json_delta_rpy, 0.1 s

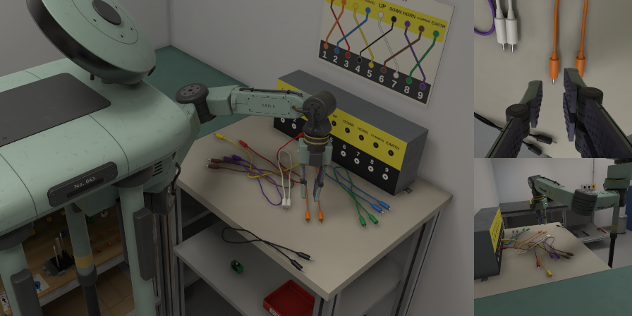R 638 -153 85, -12 -11 -99, 69 -72 0, 21. Base. Camera -312 -833 997, 57 58 -58, 73 -68 3

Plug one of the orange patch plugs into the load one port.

{}
